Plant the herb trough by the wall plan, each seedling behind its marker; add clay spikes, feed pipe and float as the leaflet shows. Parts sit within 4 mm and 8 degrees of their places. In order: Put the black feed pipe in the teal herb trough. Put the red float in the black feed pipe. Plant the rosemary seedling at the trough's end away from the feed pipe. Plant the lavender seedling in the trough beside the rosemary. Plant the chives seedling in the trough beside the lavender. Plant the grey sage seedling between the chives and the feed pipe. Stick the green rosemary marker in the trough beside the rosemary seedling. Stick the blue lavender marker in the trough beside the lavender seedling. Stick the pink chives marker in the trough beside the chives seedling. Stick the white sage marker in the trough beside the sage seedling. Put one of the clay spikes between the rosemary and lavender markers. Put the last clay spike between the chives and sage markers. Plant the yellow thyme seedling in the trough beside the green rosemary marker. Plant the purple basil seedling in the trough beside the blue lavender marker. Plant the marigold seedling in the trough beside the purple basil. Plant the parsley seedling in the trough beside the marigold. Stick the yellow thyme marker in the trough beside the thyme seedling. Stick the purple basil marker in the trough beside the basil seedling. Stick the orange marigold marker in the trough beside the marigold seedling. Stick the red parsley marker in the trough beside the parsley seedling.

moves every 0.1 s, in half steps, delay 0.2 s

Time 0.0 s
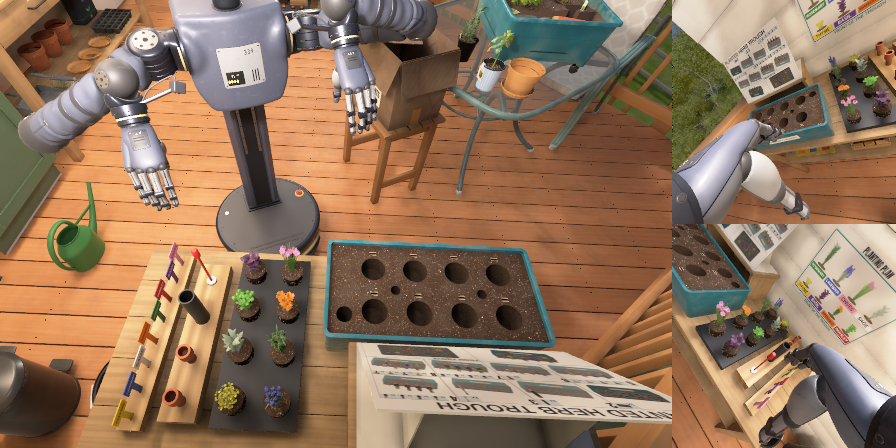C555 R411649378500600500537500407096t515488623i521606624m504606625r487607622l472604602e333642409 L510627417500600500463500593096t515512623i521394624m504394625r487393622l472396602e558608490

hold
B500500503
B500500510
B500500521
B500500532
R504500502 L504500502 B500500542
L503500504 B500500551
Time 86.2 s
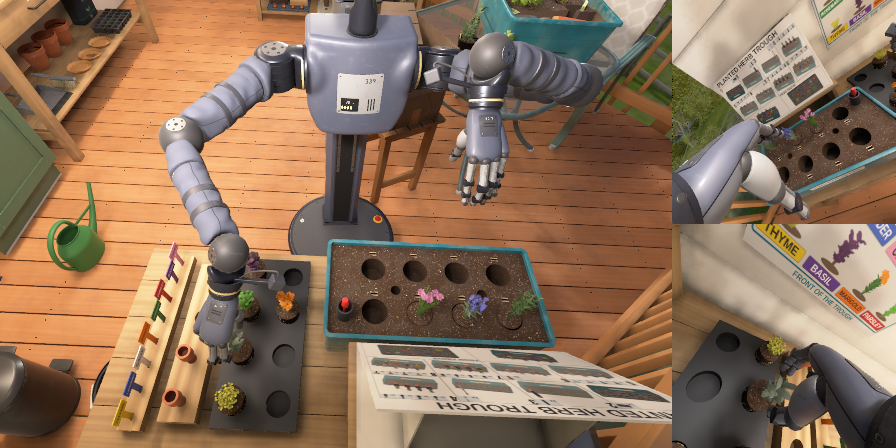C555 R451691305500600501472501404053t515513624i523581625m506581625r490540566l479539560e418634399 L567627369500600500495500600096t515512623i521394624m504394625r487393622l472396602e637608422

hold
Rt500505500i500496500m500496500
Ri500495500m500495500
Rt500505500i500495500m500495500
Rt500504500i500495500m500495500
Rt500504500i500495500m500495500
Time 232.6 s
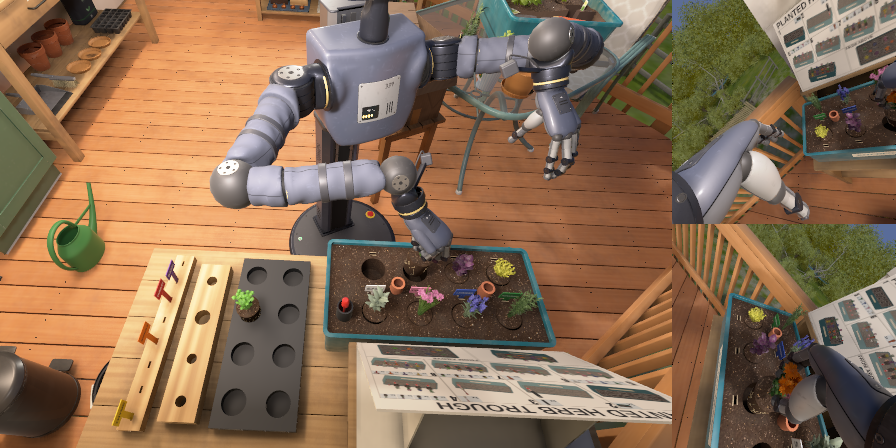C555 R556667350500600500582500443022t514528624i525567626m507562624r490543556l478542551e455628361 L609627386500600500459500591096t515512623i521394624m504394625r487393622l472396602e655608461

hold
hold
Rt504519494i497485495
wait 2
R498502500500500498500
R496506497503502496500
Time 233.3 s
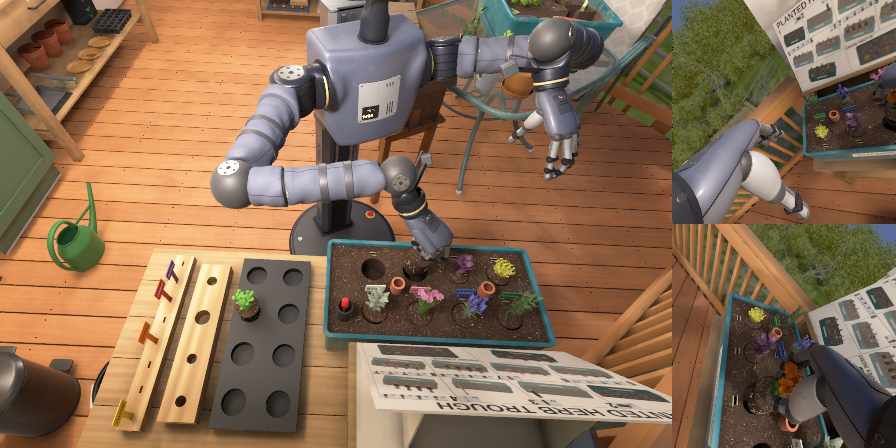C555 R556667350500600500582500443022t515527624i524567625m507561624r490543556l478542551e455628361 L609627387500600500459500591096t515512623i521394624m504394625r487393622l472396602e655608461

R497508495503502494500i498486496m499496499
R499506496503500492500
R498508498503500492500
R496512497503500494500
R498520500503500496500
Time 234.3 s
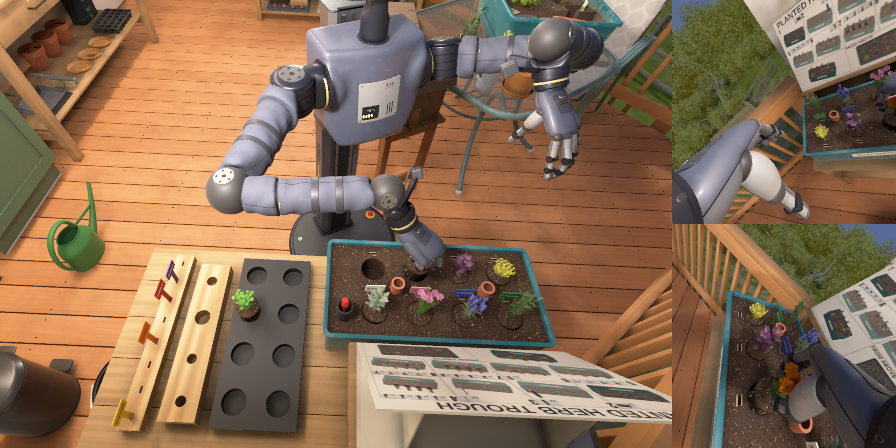C555 R556677349507600504582496443022t515528624i523567626m506562625r490543556l478542551e451634362 L609627387500600500459500591096t515512623i521394624m504394625r487393622l472396602e655608461

R498526500
R500516502
R500506502
R500504502
hold
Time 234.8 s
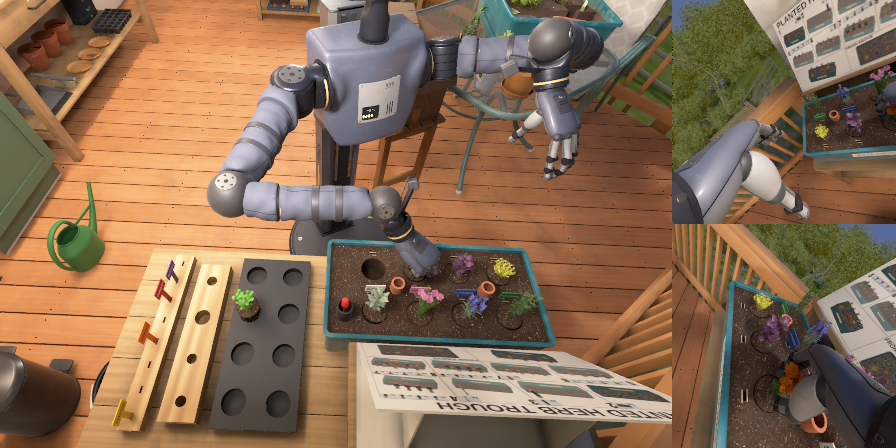C555 R556684349507600504582496443021t515528624i523567626m506561625r490543556l478542551e451637362 L609627387500600500459500591096t515512623i521394624m504394625r487393622l472396602e655608461

L502500500
Rt502516496i499486496m500496499
Rt502513497m500494498
R502500502
R502504502t503515496i498485496
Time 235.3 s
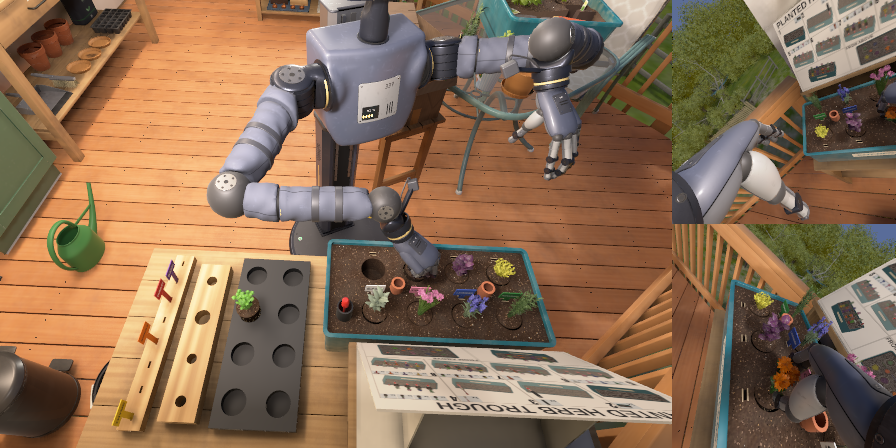C555 R556685348507600504582496443013t515533623i524564625m506558624r490543556l478542551e451637362 L609627386500600500459500591096t515512623i521394624m504394625r487393622l472396602e655608461

Rt504517495m500496498
R502504502
hold
hold
Rt504517494i498486495
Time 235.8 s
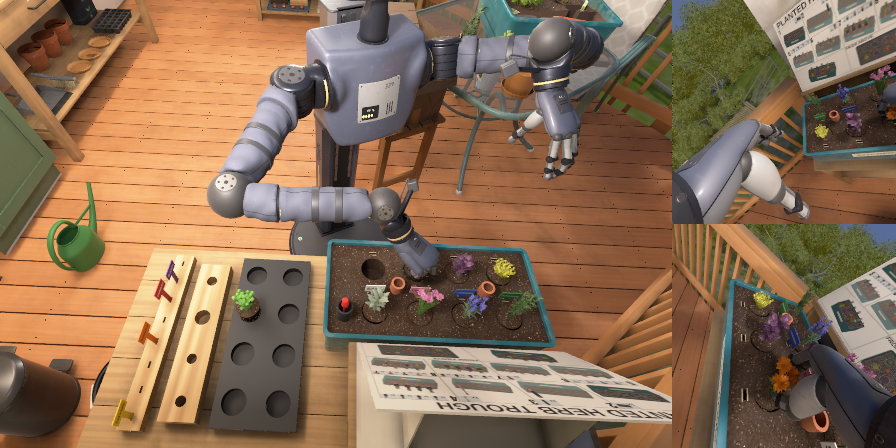C555 R556685348507600504582496442010t514533624i524562625m506555623r490543556l478542551e451638362 L609627387500600500459500591096t515512623i521394624m504394625r487393622l472396602e655608461

Rt502509498i499493498m500499500
Rt500499500i499500500m500501500
Rt500498500i500502500m500502500
Rt501497500i500503500m500503500
Rt501497500i500504500m500504500
Rt501492500i500507500m500511501r500499502l500499501
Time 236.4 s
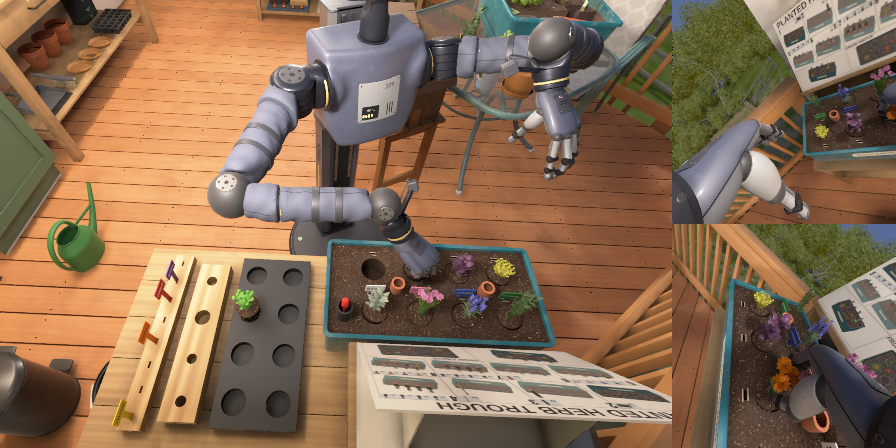C555 R556686348507600504582496443013t513531624i524563625m506556623r490543556l478542551e451638362 L609627387500600500459500591096t515512623i521394624m504394625r487393622l472396602e655608461

R498500500t501482500i500515500m500520502r500500504l500500503 L498500500
Rt501485500m500518502r500498506l500499504
Rt501491500r500499503
Rm500505501r500497504l501498505
Rr500498503l501498503
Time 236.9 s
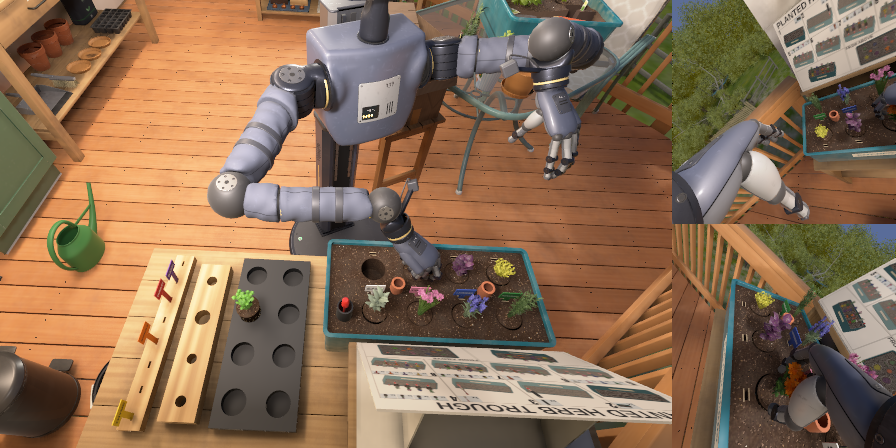C555 R556686349507600504582496443048t515515624i524579626m506577625r490542561l478541555e451638362 L609627387500600500459500591096t515512623i521394624m504394625r487393622l472396602e655608461

Rl501499503
R500492500r500500502
R500480500l500500501
R500464500r500501501
R500446500r500501501
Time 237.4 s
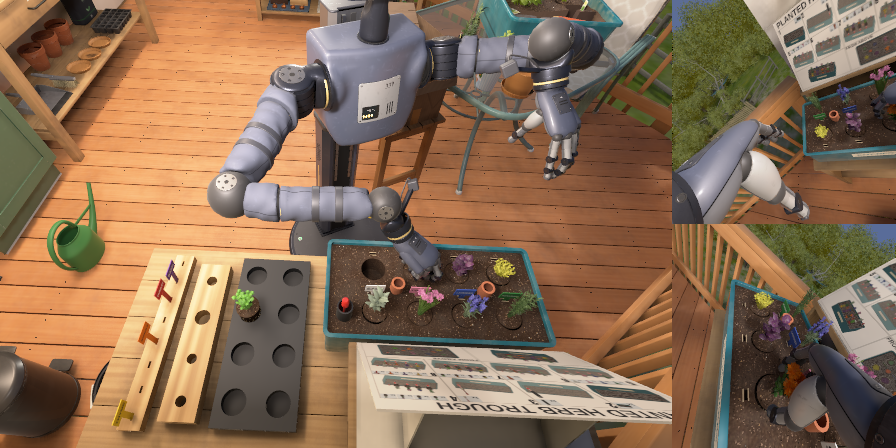C555 R556685349507600504582496443051t515514624i524580625m506580626r490539565l479539559e451638362 L609627387500600500459500591096t515512623i521394624m504394625r487393622l472396602e655608461

R500436500
R500434500
R490442498
R472456496
R445476491500496500500e448486520
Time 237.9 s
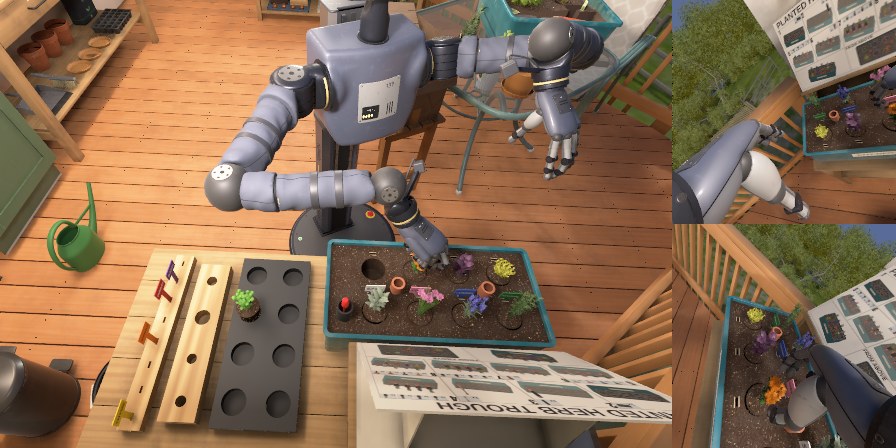C555 R556669348508600504582496443051t515514624i524580625m506580626r490540566l478539559e451632362 L609627387500600500459500591096t515512623i521394624m504394625r487393622l472396602e655608461

R417496487500494502500e424496532
R399510484498494502500e412504544
R393518483498492502500
R393520483500492502500
R393522483499492504500
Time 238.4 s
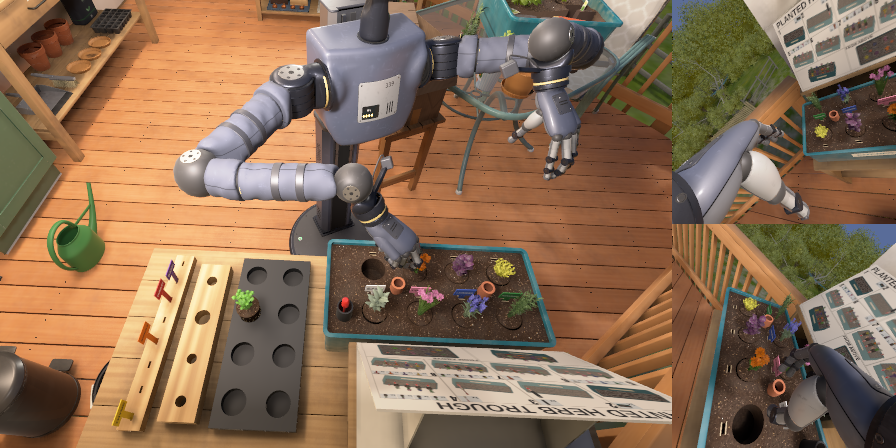C555 R539666346507600503584496445051t515514624i524580625m506580626r490540566l478539559e436629369 L609627387500600500459500591096t515512623i521394624m504394625r487393622l472396602e655608461

R393522483499492504500 L502500500
R391520482500492502500
R391520482498492502500
R391522482497492504500
R392522480499492504500
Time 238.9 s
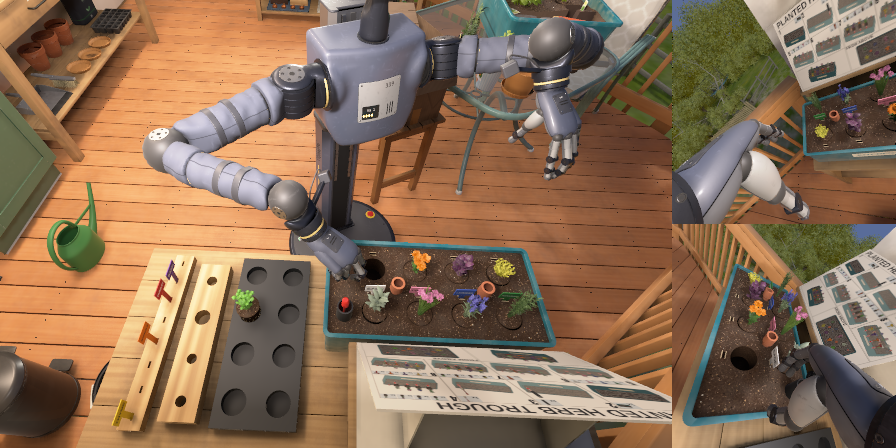C555 R506672340504600502588497453051t515514624i524580625m506580626r490540566l478539559e415632386 L609627386500600500459500591096t515512623i521394624m504394625r487393622l472396602e655608461

R392520480499490504500
R393520483499490504500
R393522483498492502500
R395522483498492502500
R403518484499492504500
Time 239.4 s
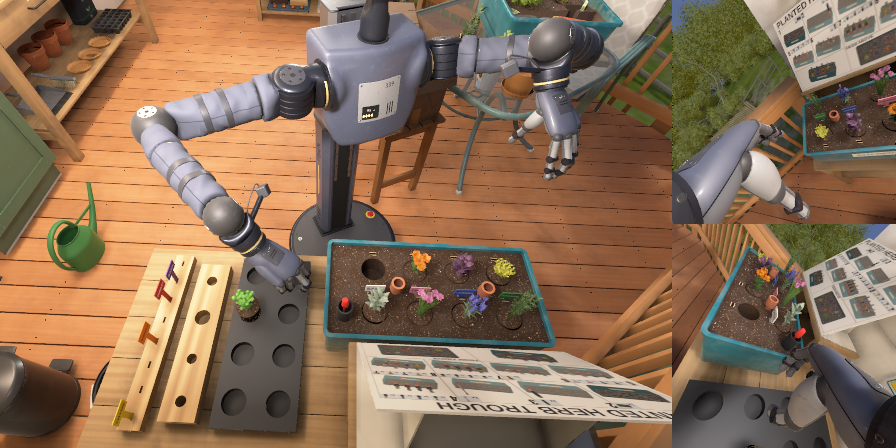C555 R476678335502600501592499460051t515514624i524580625m506580626r490540566l478539559e404630402 L609627386500600500459500591096t515512623i521394624m504394625r487393622l472396602e655608461

R419518487
R437520488500498502500 L500500500
R457520491e495504507
R476520496e497506504
R490514498e498504500
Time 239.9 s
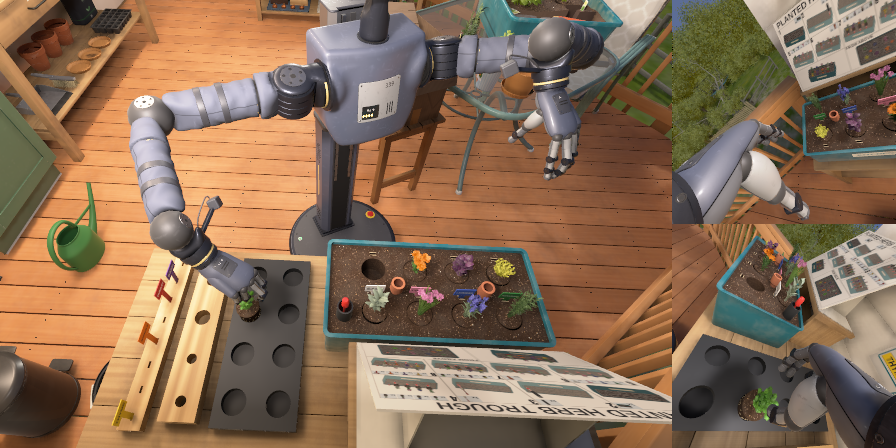C555 R454684331500600500593500464051t515514624i524580625m506580626r490540566l478539559e400629409 L609627387500600500459500591096t515512623i521394624m504394625r487393622l472396602e655608461

hold
hold
hold
hold
R500500500500498500500
hold
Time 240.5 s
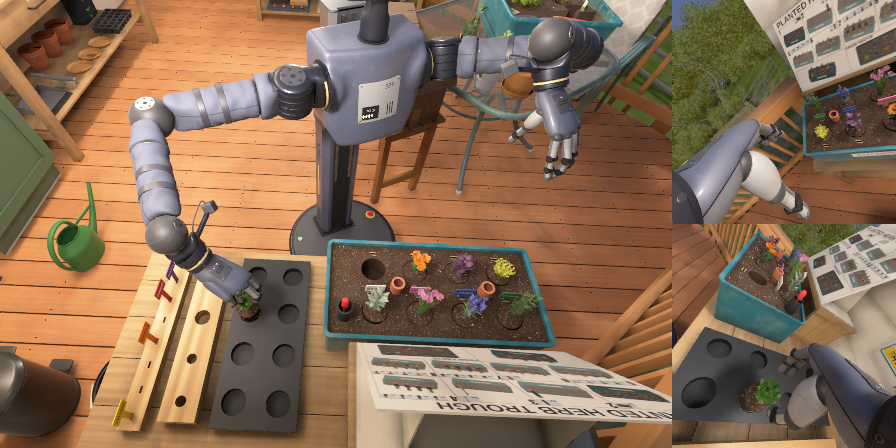C555 R452686331500600500593500464051t515514624i524580625m506580626r490540566l478539559e400630410 L609627387500600500459500591096t515512623i521394624m504394625r487393622l472396602e655608461

hold
R502508502t500499501i500501500m500502500
R502518502
R500532502t500499500
R500544502i500501500
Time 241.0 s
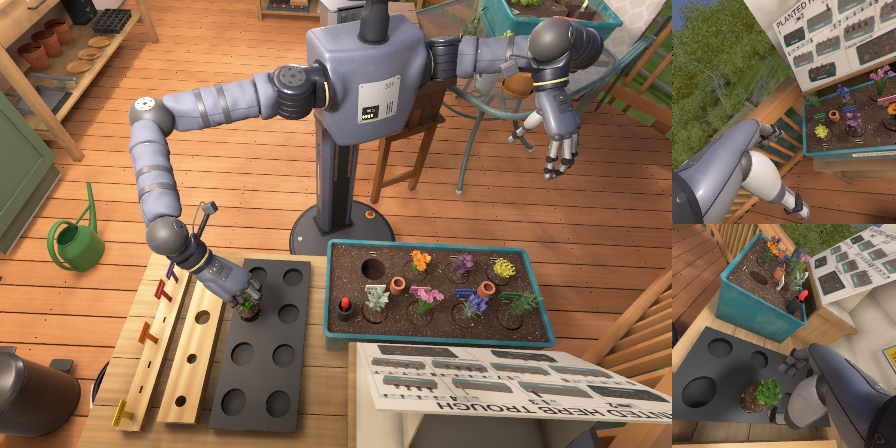C555 R452687331500600500594500465052t515513624i524580625m506581626r490540566l478539559e400630409 L609627387500600500459500591096t515512623i521394624m504394625r487393622l472396602e655608461

R500544502
R500536500
R500526500
R500516500
R500508502
